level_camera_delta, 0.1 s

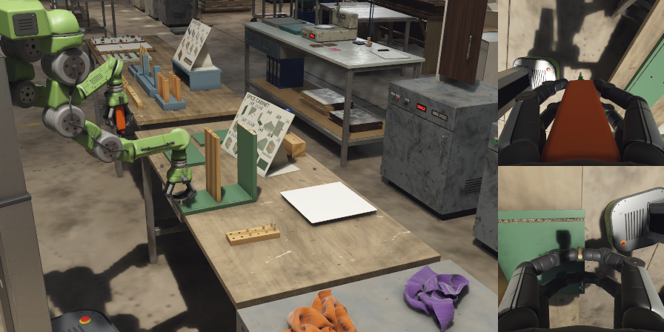R -267 960 1943, -4 100 1, -91 -3 -41, 2, tips 19 -10 130, 18 9 130, -18 6 129, -18 -6 129. L -564 780 2325, 2 100 -2, 74 0 67, 35, tips 19 24 145, 18 -26 146, -18 -25 146, -18 26 146. Base. Camera 988, 0 39 92, 100 0 0

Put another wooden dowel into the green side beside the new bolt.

R499502500500500500498t500508495i503486491m500488493r500511493 L500499500500500500485t499469486i500544477m500543477r501457477 B500500500
